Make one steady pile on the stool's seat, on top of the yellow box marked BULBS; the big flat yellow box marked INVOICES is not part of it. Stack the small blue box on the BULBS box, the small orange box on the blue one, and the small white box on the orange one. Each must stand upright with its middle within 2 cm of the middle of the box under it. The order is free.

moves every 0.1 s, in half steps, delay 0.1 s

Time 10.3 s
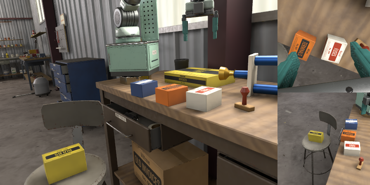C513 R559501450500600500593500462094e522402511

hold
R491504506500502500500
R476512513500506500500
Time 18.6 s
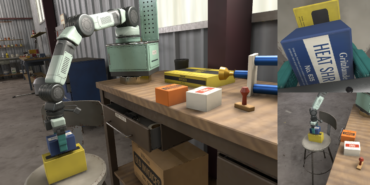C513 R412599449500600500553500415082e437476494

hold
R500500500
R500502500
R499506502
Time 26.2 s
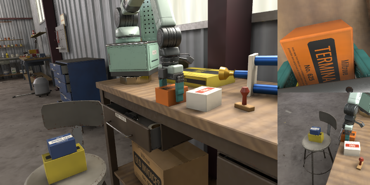C513 R530555446500600500552500414083e517429491

hold
hold
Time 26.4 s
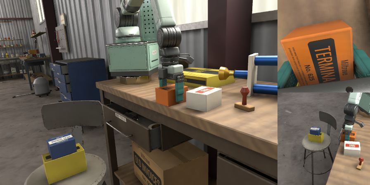C513 R530555446500600500552500414082e517429491

R500494500
R500484500
R500470500
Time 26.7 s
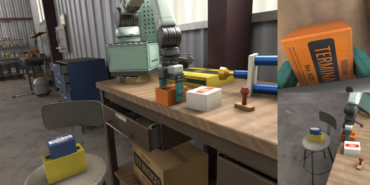C513 R530554446500600500552500414082e517428491

R500456500
R500452500
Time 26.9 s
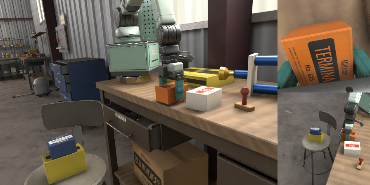C513 R530550446500600500552500414082e517424492

R500460500
R500474500
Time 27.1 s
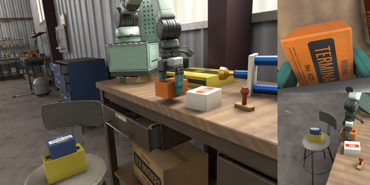C513 R530545446500600500552500414082e516421494

hold
hold
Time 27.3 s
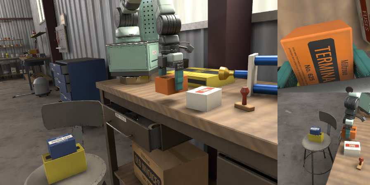C513 R530543446500600500552500414082e516420494

hold
R488490499
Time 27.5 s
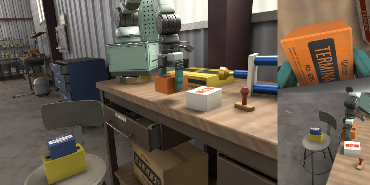C513 R530543446500600500552500414082e516420494

R473482501
R448486501
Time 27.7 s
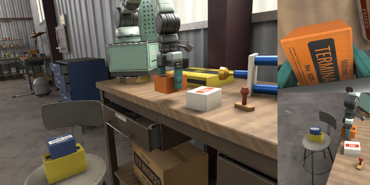C513 R527542446500600500551500414082e514418495

R430498503
R408510502
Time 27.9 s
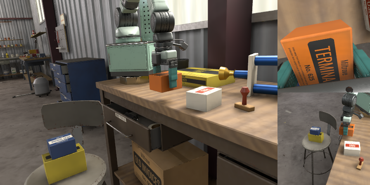C513 R520541446500600500552500414082e510417494

R398516503
R398522503
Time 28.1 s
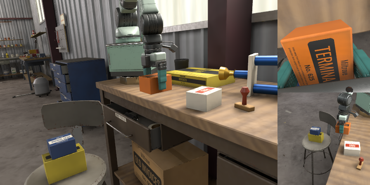C513 R509543447500600500552500414082e503417492

R397526504
R396528503
